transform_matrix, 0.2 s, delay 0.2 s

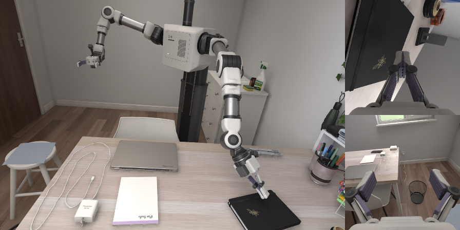R 588 -336 1057, 72 69 -7, 69 -72 -4, 96. L 507 808 825, 0 76 -65, 0 65 76, 0. Camera 1125 877 1353, -68 -59 -44, -68 72 8
right matrix: 0.082 0.694 0.716 0.588 0.017 -0.719 0.695 -0.336 0.997 -0.044 -0.071 1.057; gripper: 0.096
left matrix: -1.000 -0.002 0.004 0.507 0.002 0.645 0.764 0.808 -0.004 0.764 -0.645 0.825; gripper: 0.000

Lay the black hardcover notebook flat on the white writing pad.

right matrix: 0.081 0.694 0.716 0.589 0.017 -0.719 0.695 -0.336 0.997 -0.044 -0.070 1.056
left matrix: -1.000 0.005 -0.001 0.511 0.002 0.642 0.767 0.821 0.004 0.767 -0.642 0.773
